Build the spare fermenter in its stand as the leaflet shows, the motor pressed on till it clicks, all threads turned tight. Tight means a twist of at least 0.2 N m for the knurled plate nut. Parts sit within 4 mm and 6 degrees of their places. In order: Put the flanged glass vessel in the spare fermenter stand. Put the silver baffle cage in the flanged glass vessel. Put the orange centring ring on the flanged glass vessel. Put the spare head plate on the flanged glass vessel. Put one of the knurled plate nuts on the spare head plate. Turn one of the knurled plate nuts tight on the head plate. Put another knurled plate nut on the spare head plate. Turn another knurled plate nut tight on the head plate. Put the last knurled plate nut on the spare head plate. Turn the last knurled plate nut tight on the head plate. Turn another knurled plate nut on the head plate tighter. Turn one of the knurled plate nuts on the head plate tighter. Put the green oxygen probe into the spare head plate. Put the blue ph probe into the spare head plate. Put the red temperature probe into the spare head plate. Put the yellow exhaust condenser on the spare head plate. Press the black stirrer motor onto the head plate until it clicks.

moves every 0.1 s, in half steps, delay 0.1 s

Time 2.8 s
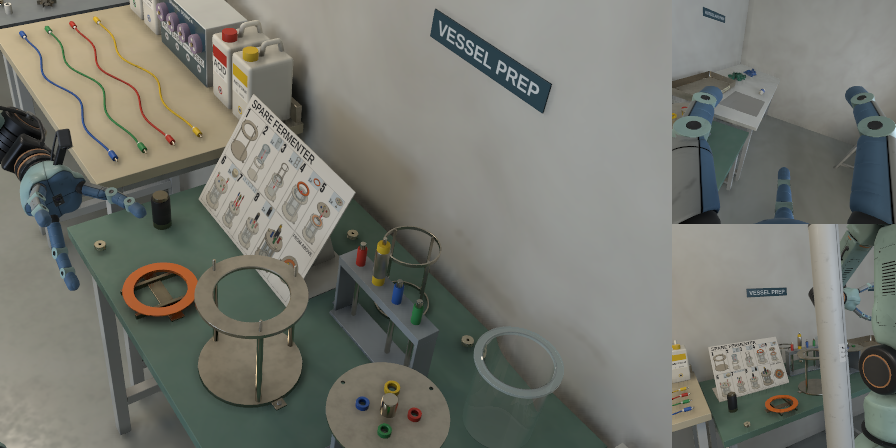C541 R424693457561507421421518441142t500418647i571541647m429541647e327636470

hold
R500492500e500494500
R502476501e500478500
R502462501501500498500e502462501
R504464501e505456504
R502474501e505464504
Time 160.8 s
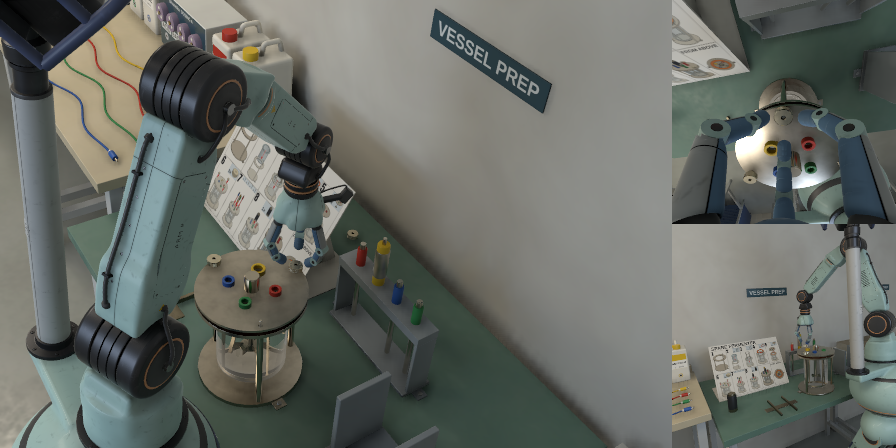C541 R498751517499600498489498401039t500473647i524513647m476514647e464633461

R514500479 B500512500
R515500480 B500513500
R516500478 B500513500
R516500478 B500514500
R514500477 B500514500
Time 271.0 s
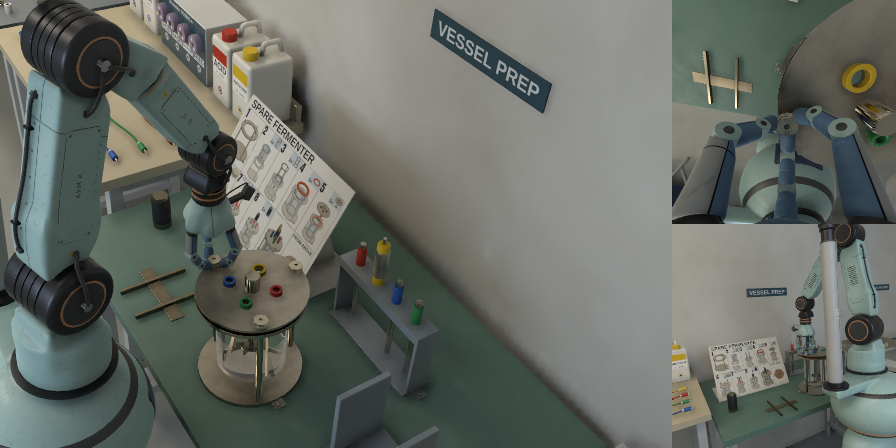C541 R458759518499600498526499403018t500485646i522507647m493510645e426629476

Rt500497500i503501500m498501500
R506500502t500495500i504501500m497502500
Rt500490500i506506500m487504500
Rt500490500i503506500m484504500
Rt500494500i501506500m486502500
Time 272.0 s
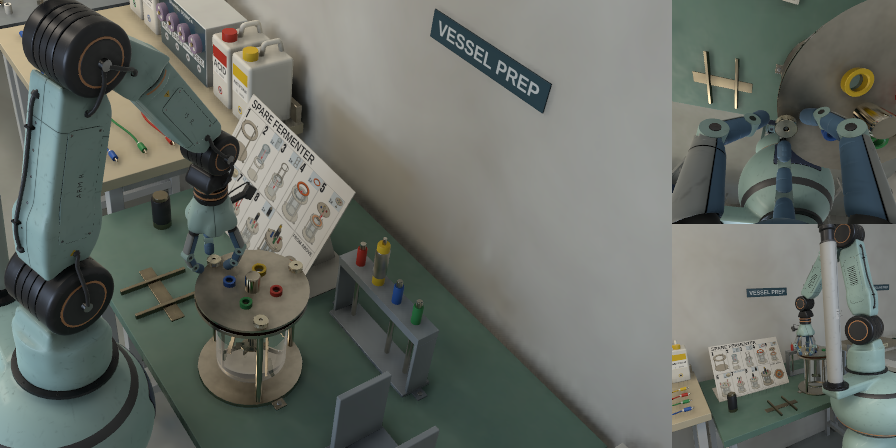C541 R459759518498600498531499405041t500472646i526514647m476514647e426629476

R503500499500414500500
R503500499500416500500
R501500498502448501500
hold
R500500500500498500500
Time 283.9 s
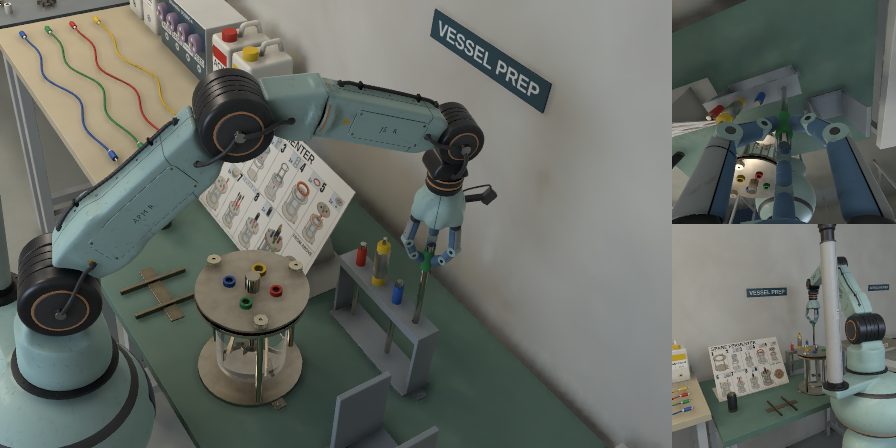C541 R555731504498600499476498403014t500486646i512507646m487508646e474653481

R482414498499488502500
R451424496499480502500
R422442492500472500500
R404460490500466500500
R396474489499464502500
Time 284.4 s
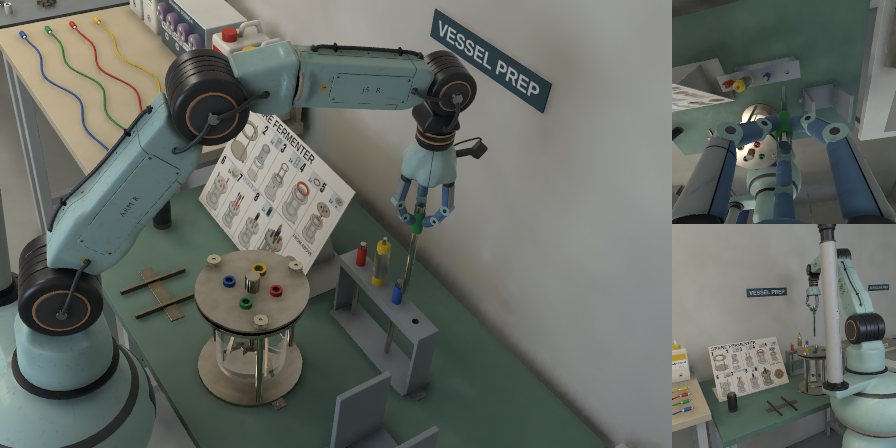C541 R545710502499600499490499400014t500486646i512507646m486508646e463644479

R396482489499460502500
R395484491499458502500
R393484490499456502500
R396484489499456502500
R396484489499458502500
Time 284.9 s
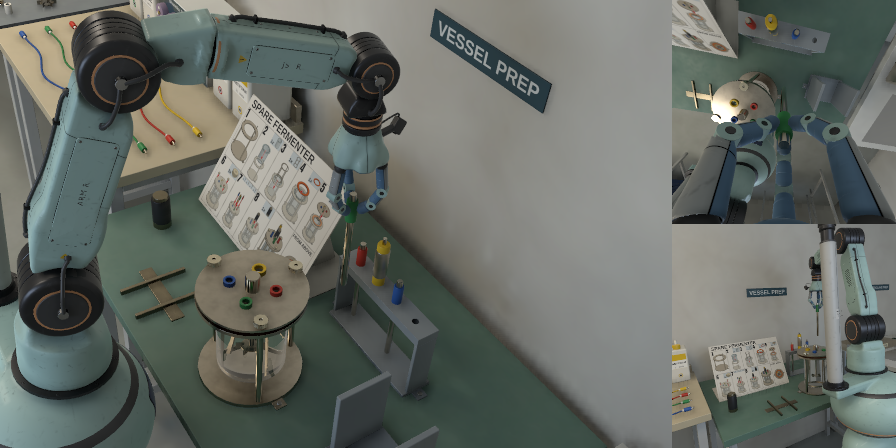C541 R516704499499600498529499404014t500486646i512507646m486508646e435630472

R396484489501460503500
R393486490501462503500
R397494492499464502500
R408518491499468502500
R424542493499474502500
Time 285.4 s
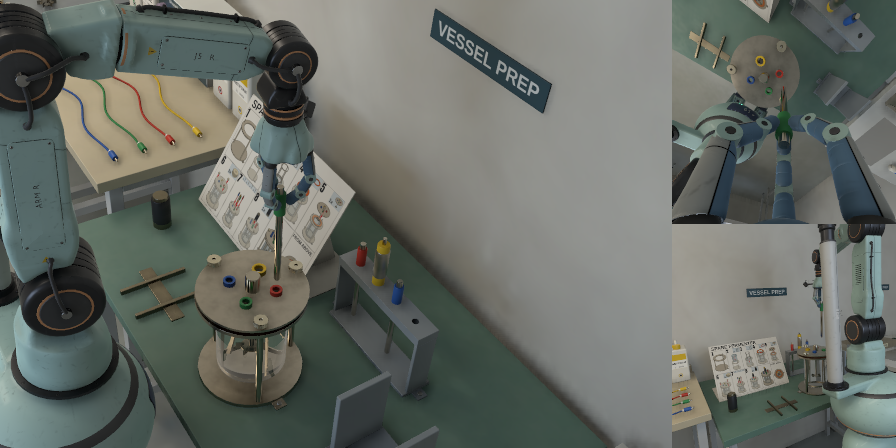C541 R487701496499600498562499422014t500486646i512507646m486508646e409627462

R455550497499482502500
R485544499501492503500
R499526502
hold
hold
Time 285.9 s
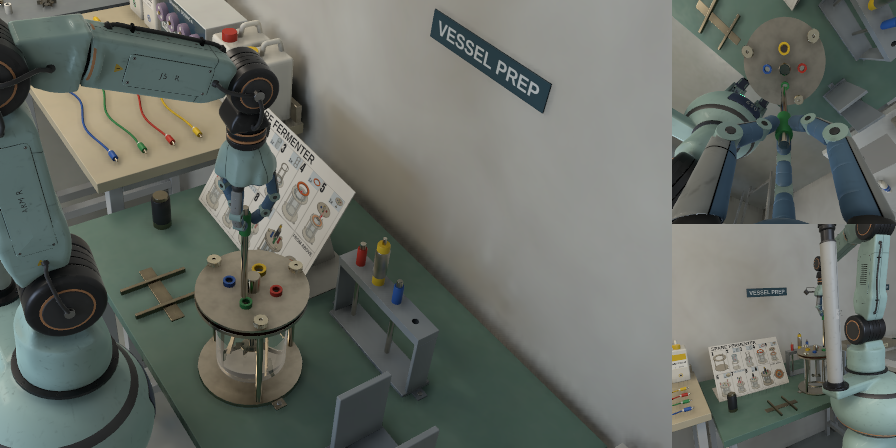C541 R476712495498600499573500431014t500486646i512507646m486508646e402627458

hold
hold
hold
hold
R503508499
R507514498
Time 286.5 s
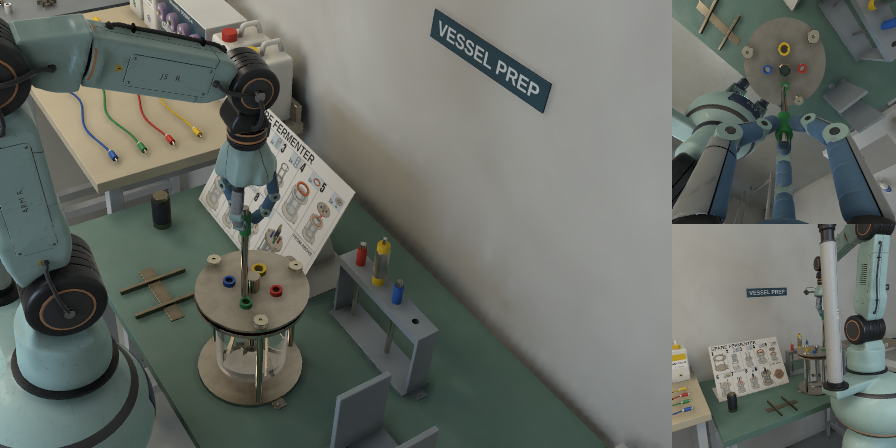C541 R476712495498600499573500431014t500486646i512507646m486508646e402627458

R507516498
R503516499
R500514500
R500512500
hold
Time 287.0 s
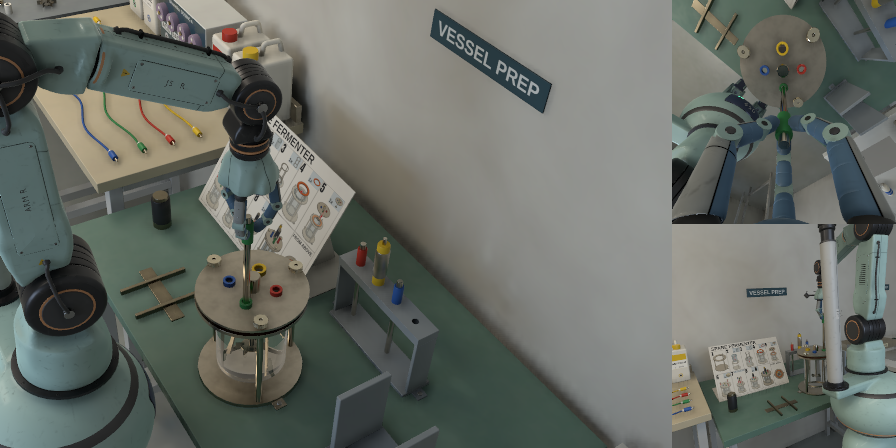C541 R477716494498600499573501431014t500486646i512507646m486508646e404627460

hold
hold
hold
hold
hold
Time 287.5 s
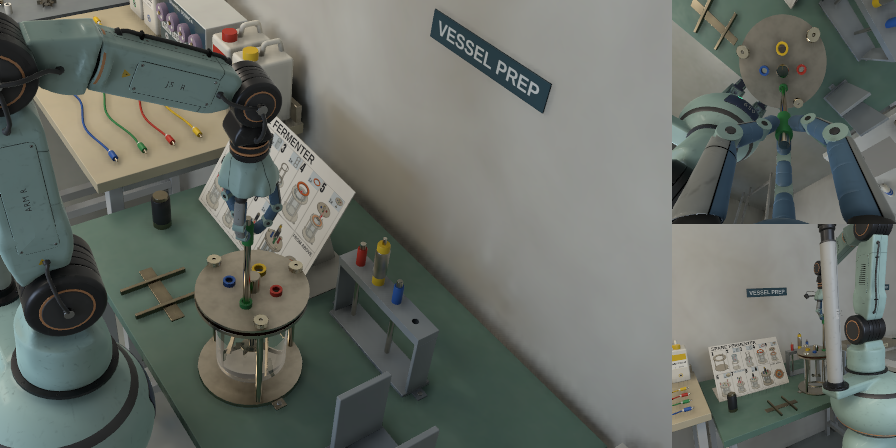C541 R477717494498600499573501431014t500486646i512507646m486508646e404627460

hold
hold
R500516500
R499536502
R501554503
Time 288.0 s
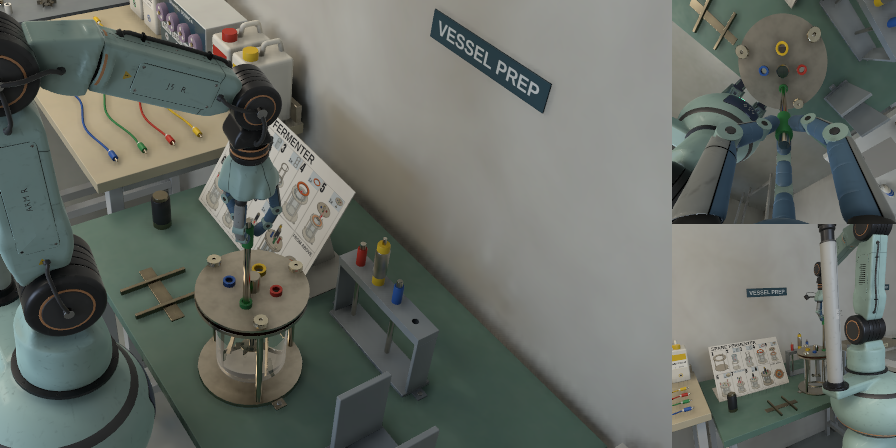C541 R477719494498600499573501431014t500486646i512507646m486508646e404627460

R501566503
R502574501
R500576500
R499576502i482488488m520489487
R501570503
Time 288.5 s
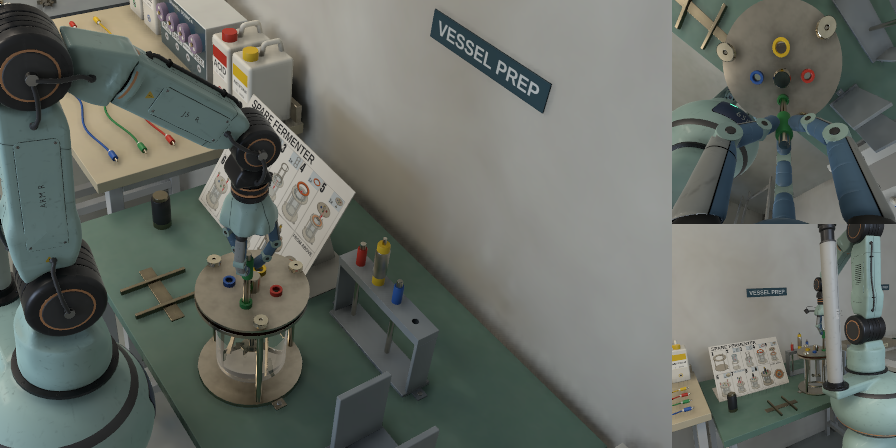C541 R477738495498600499573501431014t500486646i512507646m486508646e413627464

R500560500
R500544500
R500530500
R500520500
R502510501
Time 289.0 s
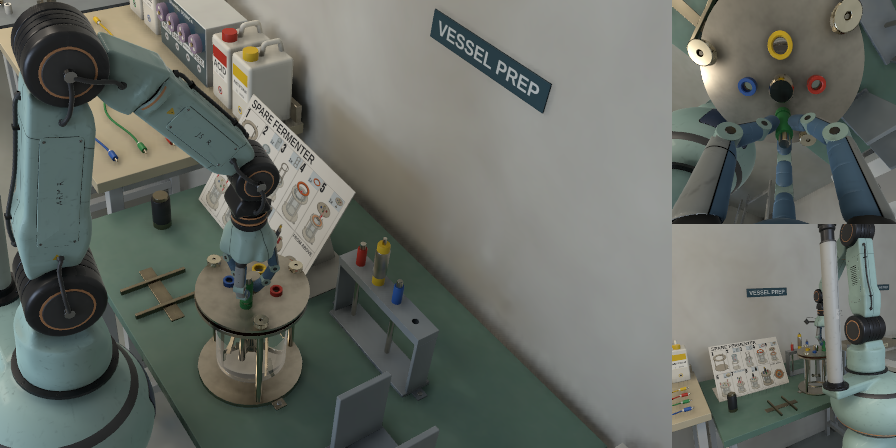C541 R477752495498600499573501431014t500486646i513507646m487508646e423628469

hold
hold
Rt500508496i490495495m510494495
Rt500501500i499500500m501500500
Rt500498500i502501500m498501500
Rt500496500i504502500m497502500
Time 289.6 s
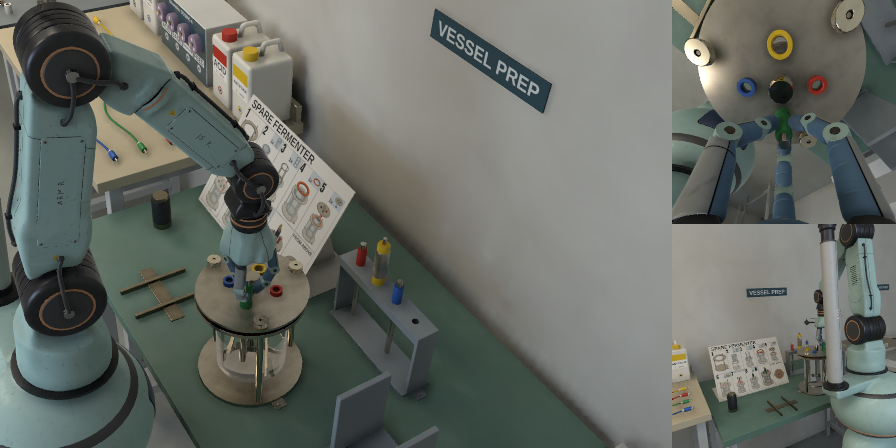C541 R477752495498600499573501431016t500484647i513507646m486509646e423628469

Rt500493500i507504500m495503500
Rt500493500m494503500
hold
Rt500498500m498501500
hold
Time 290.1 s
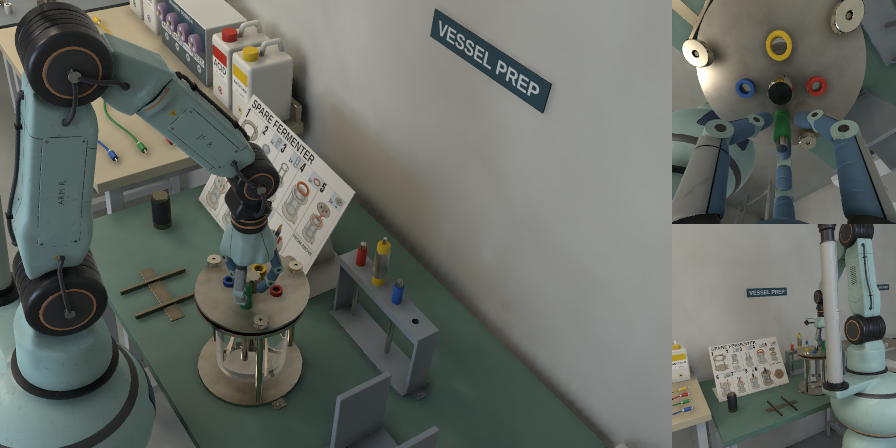C541 R477752495498600499573501431031t500476646i520511646m479512646e424628469

hold
hold
hold
hold
hold
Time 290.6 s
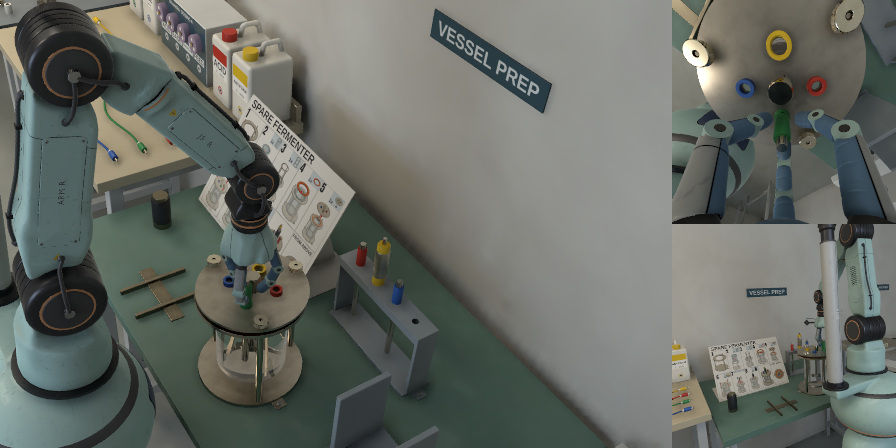C541 R477752495498600499573501431032t500476647i520511647m479512646e423628469

hold
R500476500t500497500i503502500m497501500
R500448500
R504424501502504494500
R513412505507510487500
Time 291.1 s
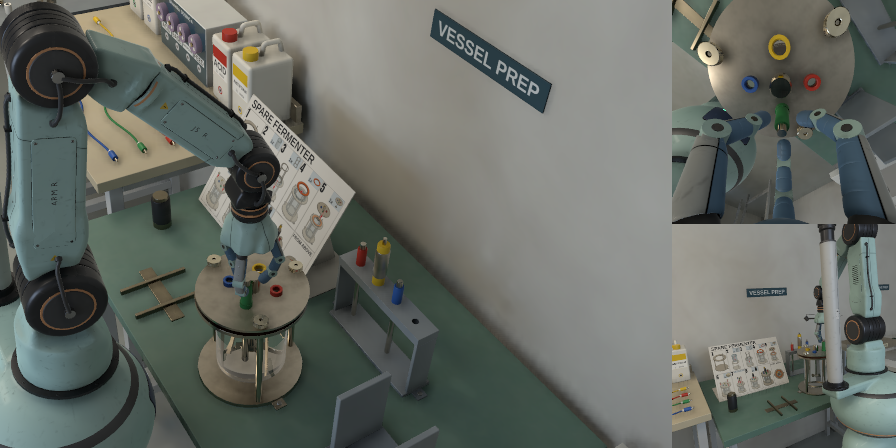C541 R477747495498600499573501431036t500474647i522512647m477513646e419627467

R537430509512516479500
R561460515517522470500
R572486519518524466500
R572502519519524469500
R579512521523528472500
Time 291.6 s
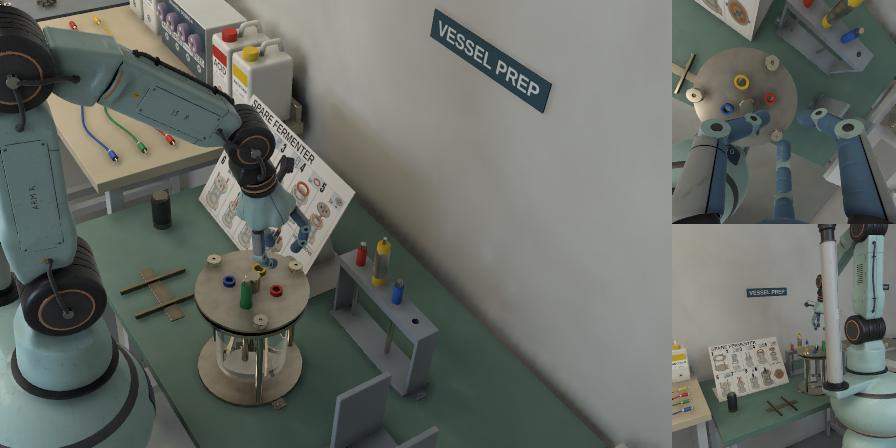C541 R492732499524597510558494419038t500473647i523513647m476513646e409627462

R590516523523534476500
R597518525522538484500
R603518527522538493500
R603520527519538500500
R601520527514538509500
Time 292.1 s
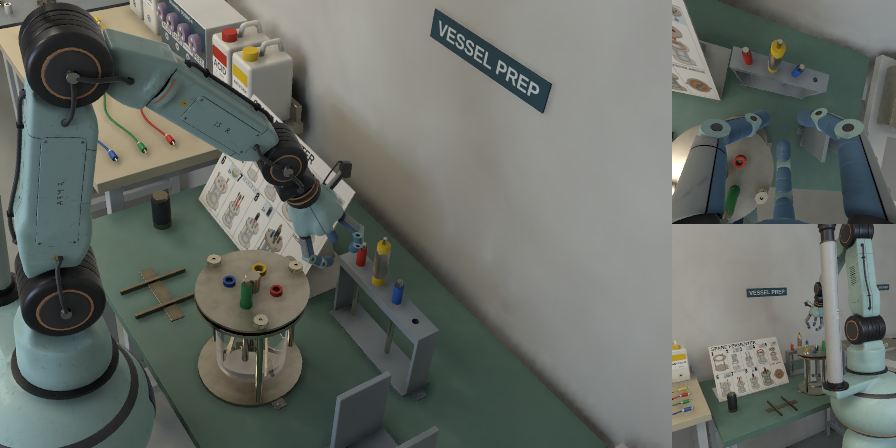C541 R518736507542589517527506404038t500473647i523513647m476513646e424628469

R591518525505534521500
R581520522500528532500
R569522520494522536500
R564528518491520539500
R554542515489518537500
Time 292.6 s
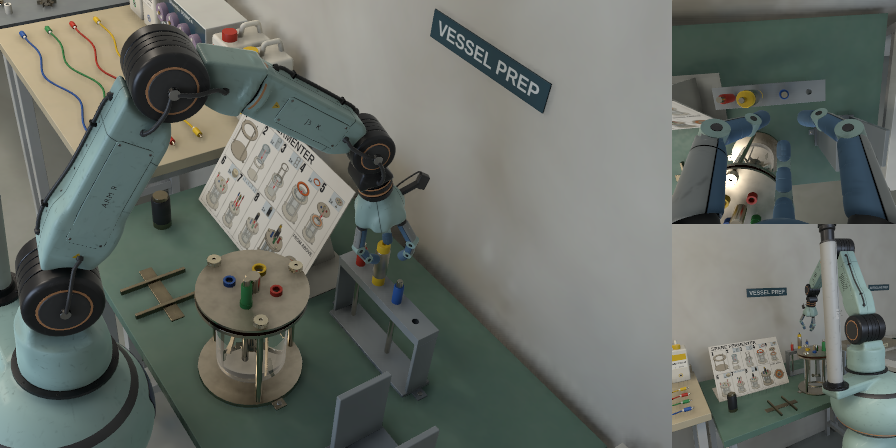C541 R540741513521598507497508400038t500473647i523513647m476513646e452638479

R545554511491516533500
R527554507492512523500
R511548504495508513500
R501526503
hold
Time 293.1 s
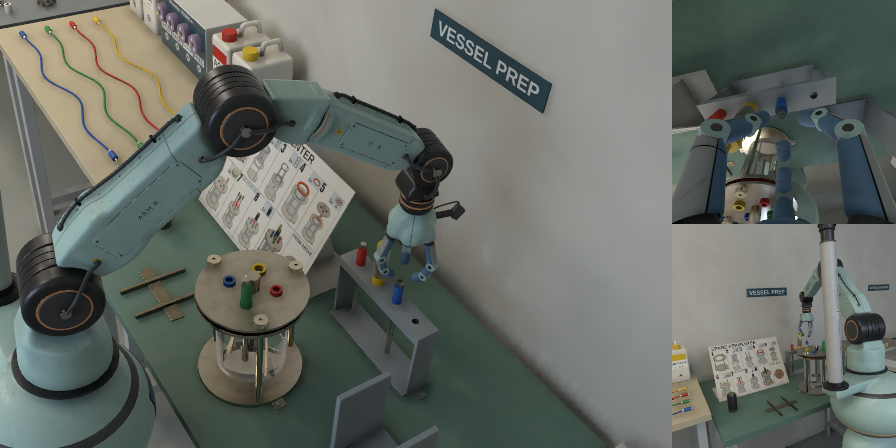C541 R547754515498600498485498401038t500473647i523513647m476513646e474655487

hold
R500500500500500500500
hold
hold
hold
R499514502
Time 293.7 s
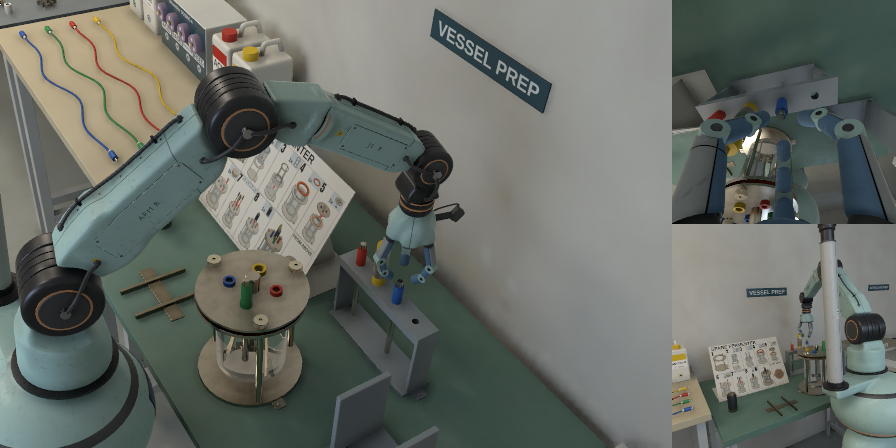C541 R547754515498600499485498401038t500473647i523513647m476513646e475656487

R498532506
R498544506
R499548504
R501542503
R500534500
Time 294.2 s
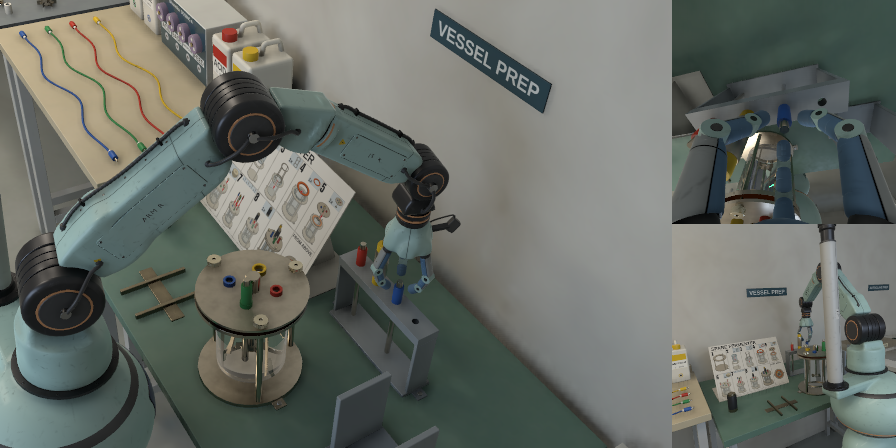C541 R547763516498600498485498401038t500473647i523513647m476513646e477659489

R500518500
R500506500
hold
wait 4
Rt500505500i495498500m504498500
hold
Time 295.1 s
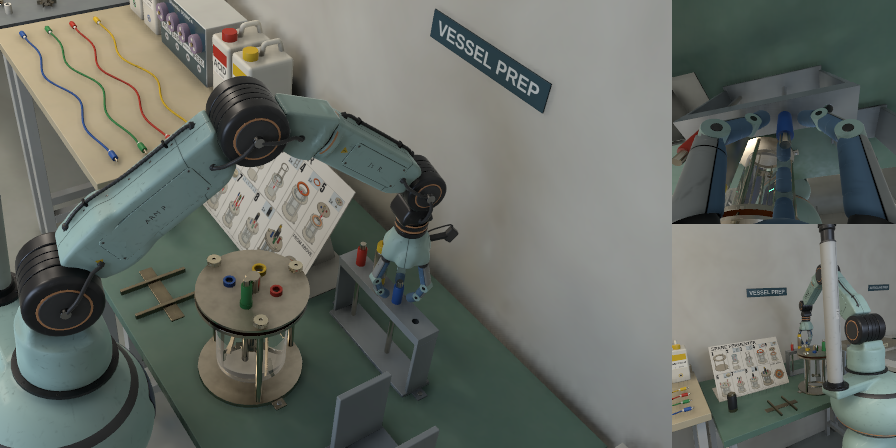C541 R547767516498600499485498401038t500473647i523513647m476513646e478661490

Rt500505500
Rt500505500i496497500m504498500
Rt500505500i496497500m504498500
Rt500505500i496497500m504498500
Rt500505500i495498500m504498500
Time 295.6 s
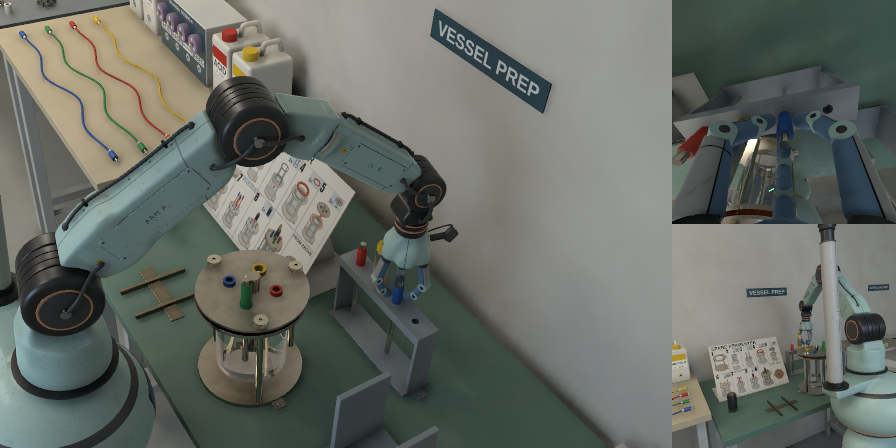C541 R547767516498600499485498401024t500481647i517510647m481510646e478661490

Rt500505500i495498500m504498500
Rt500505500i495497500m504498500
Rt500503499i496497498m503498499
Rt500508495i489493493m511494494
Rt500514492i481489488m518490489
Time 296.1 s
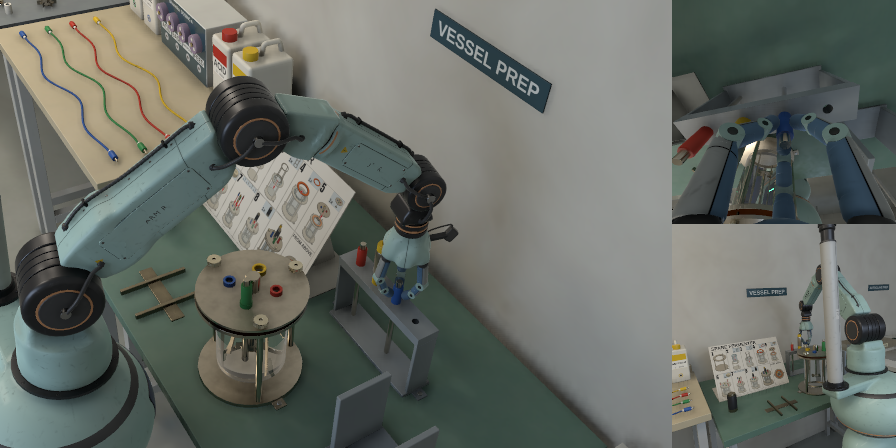C541 R547767516498600499485498401016t500486647i514508648m484509647e478661490

Rt500516491i480488486m520489487
Rt500515492
Rt500512494i483491490m517491491
Rt500510495i486493492m514493493
hold
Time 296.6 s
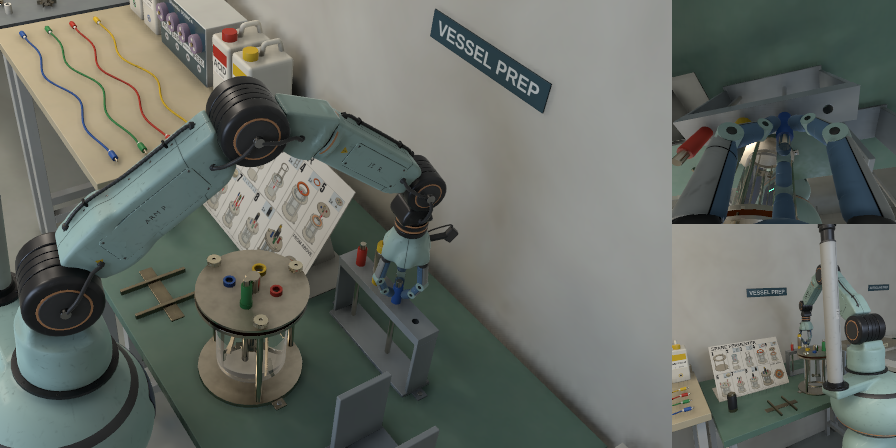C541 R547768516498600499485498401014t500487646i513507646m486508646e478661490

R500486500
R500464500
R500442500
R498428499
R498418499t500511494i484491490m516491490
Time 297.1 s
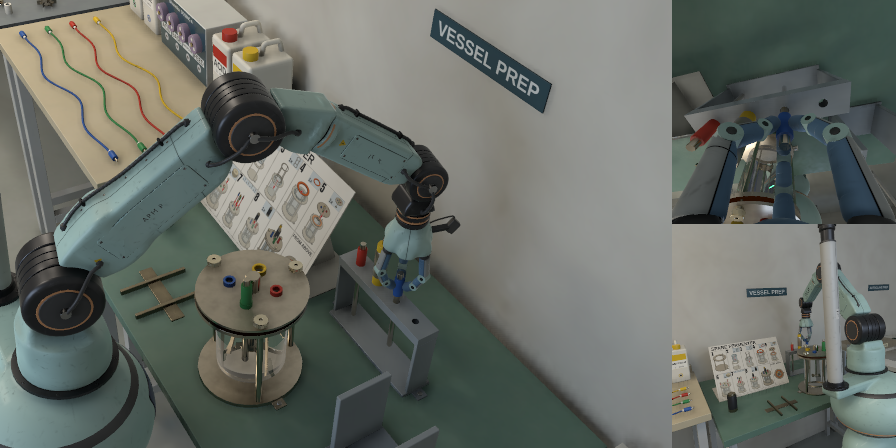C541 R547761516498600499485498401014t500487646i513507646m485508646e476658489

R498416499t500513493i482490489m518490489
R500416500t500514492i481489487m520489487
R500418500m520490488
R500416500
R498418499i481490488
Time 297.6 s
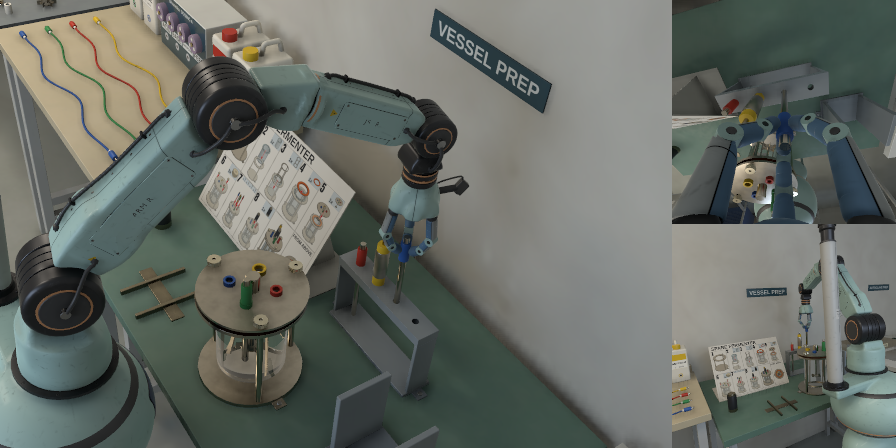C541 R547738516498600499485498401014t500487646i512507646m486508646e470652486

R494416498500496500500
R488412498500490500500
R469418498500480500500
R438432495499468502500
R412452492499460502500
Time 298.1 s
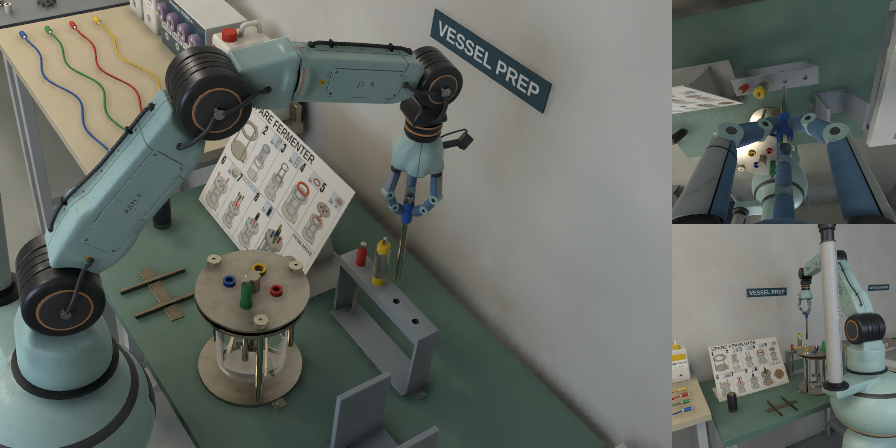C541 R544715516499600499493499400014t500487646i512507646m486508646e464646484

R400468490500456500500
R395478491500452500500
R397484492499448502500
R397484492499446502500
R395484491499446502500
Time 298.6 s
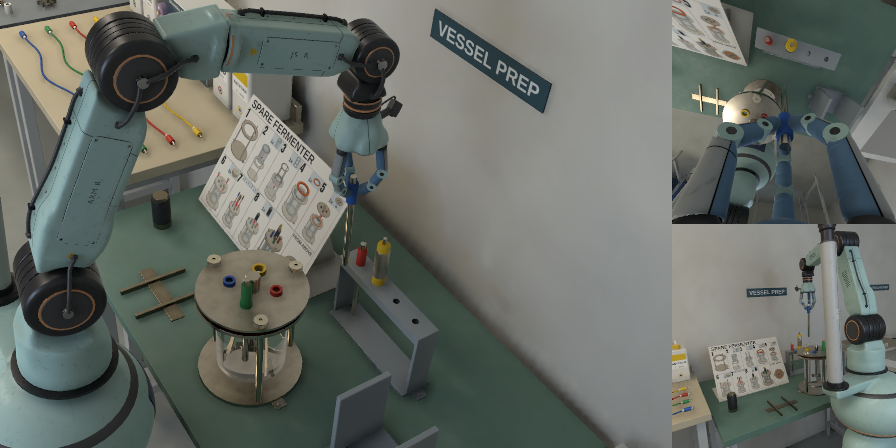C541 R517706513499600498536499407014t500487646i512507646m486508646e440632477

R393484490501444503500
R393484490501444503500
R395486491499448502500
R394490493499452504500
R403506494501458504500
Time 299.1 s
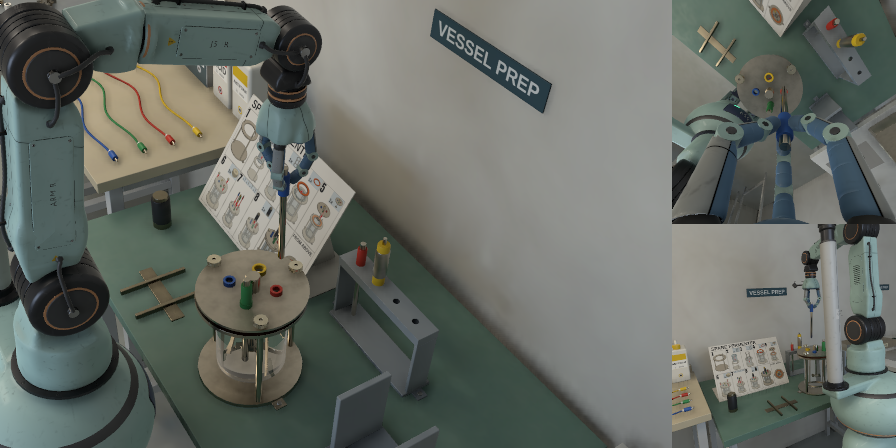C541 R488702510499600499578499437014t500487646i512507646m486508646e415627465

R413532493501464503500
R438548495499472502500
R473548499499484502500
R495534502
R499516502
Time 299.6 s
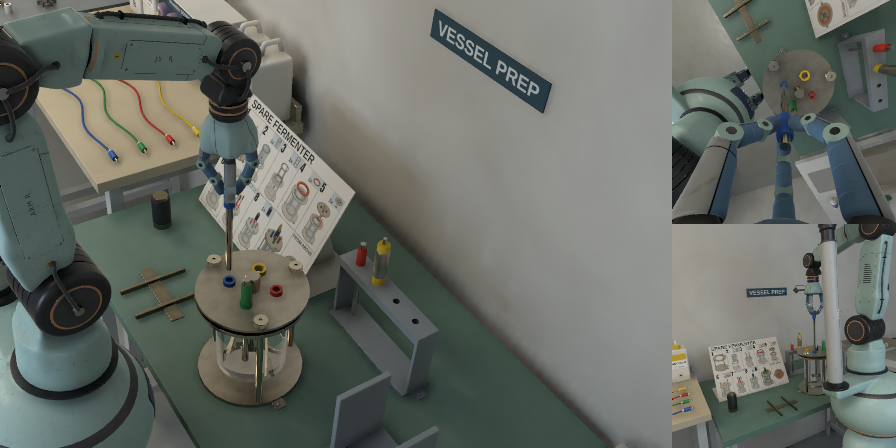C541 R468710508499600498593501463014t500487646i512507646m486508646e404627455

hold
hold
hold
hold
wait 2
R503506497
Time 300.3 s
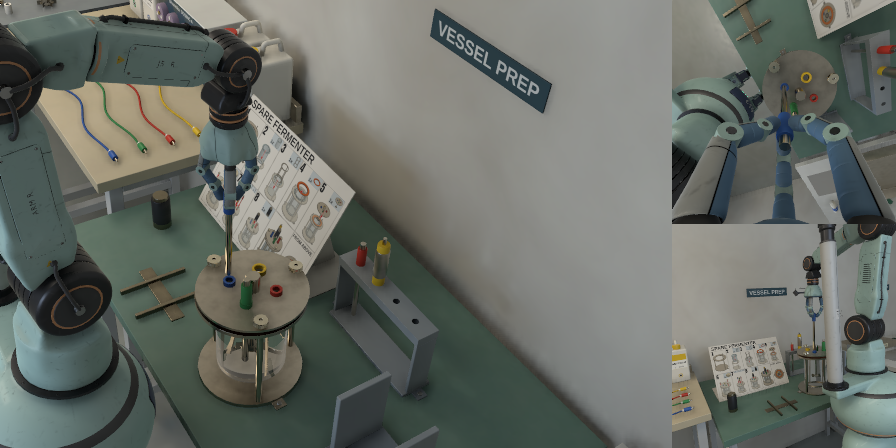C541 R468712508498600498593501463014t500487646i512507646m486508646e405627456

R506514496
R504518499
R502516501
R500514500500498500500
R500512500t500513493i480491488m521490487
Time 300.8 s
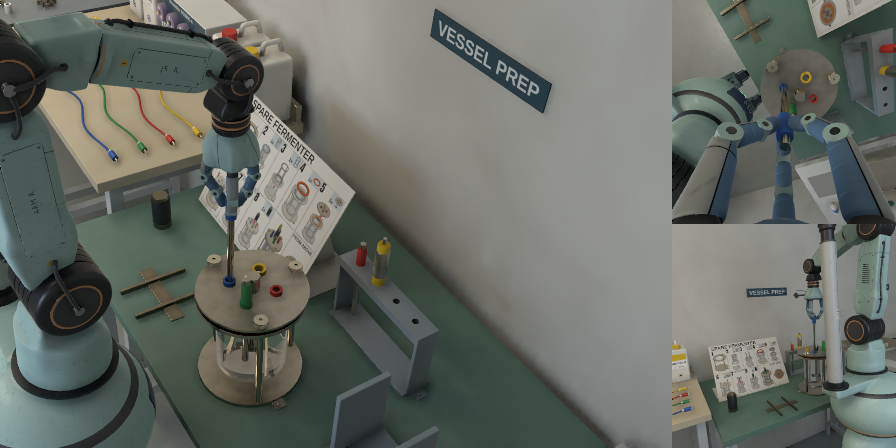C541 R469715507498600498593501463014t500487646i512507646m486508646e406627457

hold
R500502500
hold
hold
hold
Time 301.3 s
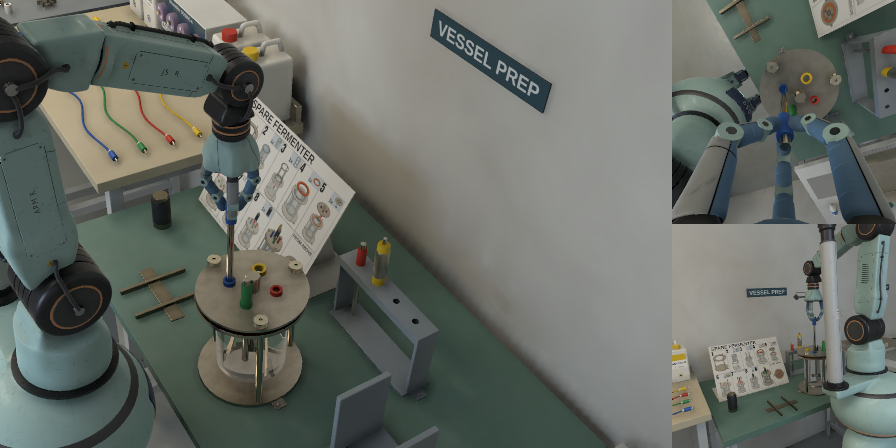C541 R469717507498600498593501464014t500487646i512507646m486508646e406627457

hold
R500516500
R500534500
R500552500
R500566500
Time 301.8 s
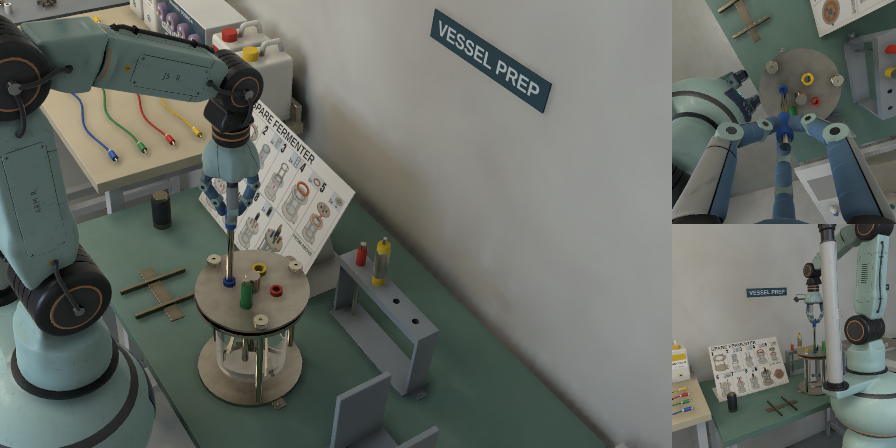C541 R469721507498600498593501464014t500487646i512507646m486508646e407627458

R499574502
R501574503
R502574501
R500572500
R500560500
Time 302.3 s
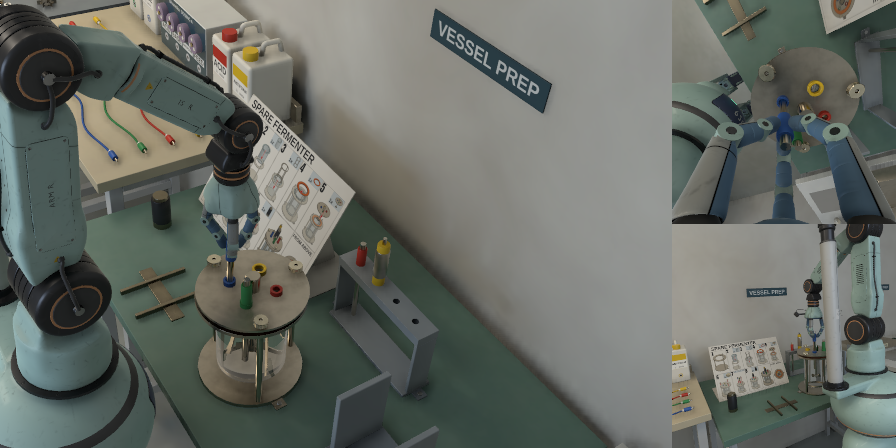C541 R469739507498600498593502464014t500487646i512507646m486508646e416627465

R500544500
R500530500
R500520500
hold
R502504501
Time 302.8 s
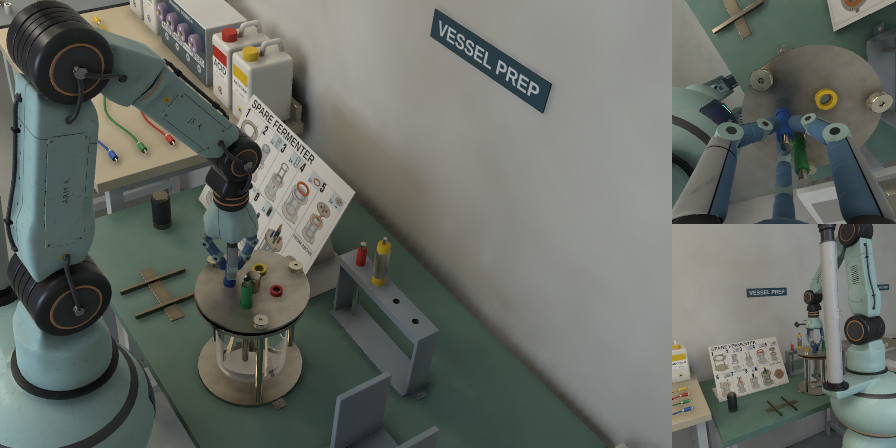C541 R468752507498600498593502464013t500487646i512507646m486508646e422628470

hold
hold
Rt500507497i490495495m511495495
Rt500499500i499500500m501500500
Rt500498500i502501500m498501500
Rt500496500i504502500m497502500
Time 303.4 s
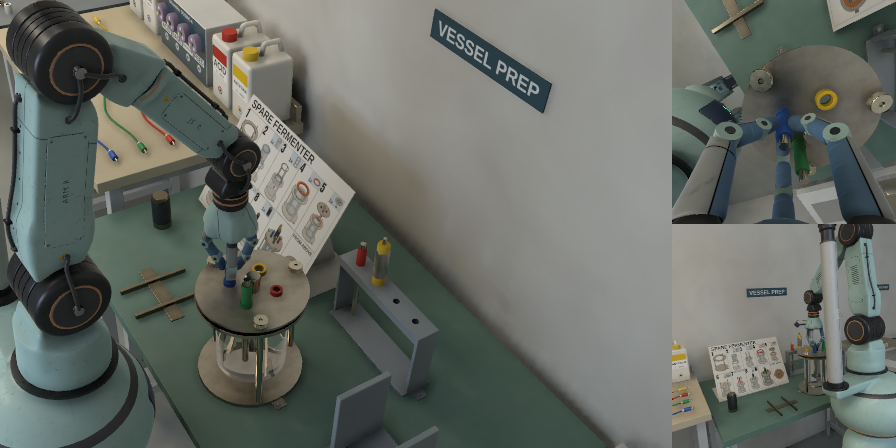C541 R468752507498600498593501464016t500485646i513507646m484508646e422628470

Rt500493500i507504500m495504500
Rt500492500i507504500m494505500
Rt500495500i505503500m497502500
hold
hold
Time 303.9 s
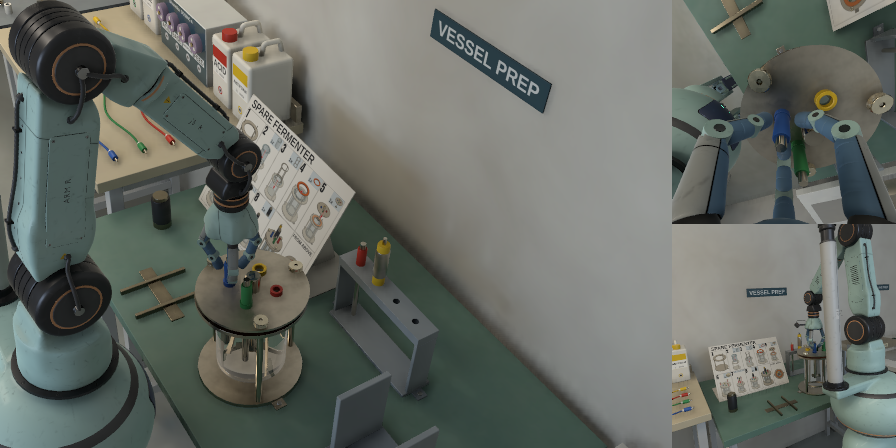C541 R469753507498600498593501464032t500477646i520511646m479512646e423628470

Rm501500501
hold
hold
Rt500500501
hold
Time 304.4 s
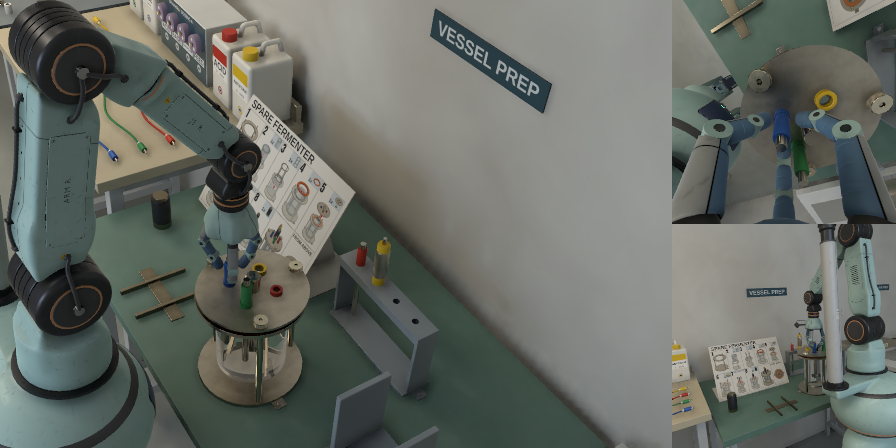C541 R469753507498600498593501464032t500477646i521512646m479512647e423628470

hold
hold
hold
R500478500t500497500i502502501m497501500
R500452500
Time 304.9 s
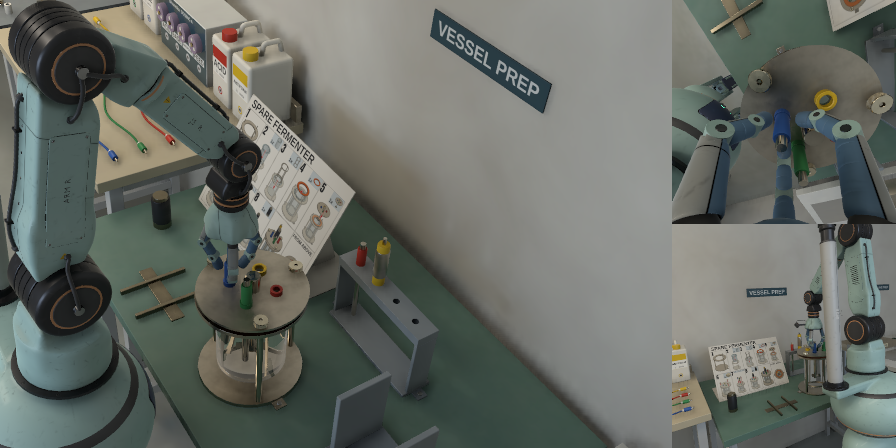C541 R469752507498600498593501464032t500476647i521512646m480512647e423628470

R502426501504502495500
R509412503508504490500m499501500
R531426515515504482500i501500500
R554456527519506475500
R565482533521508469500
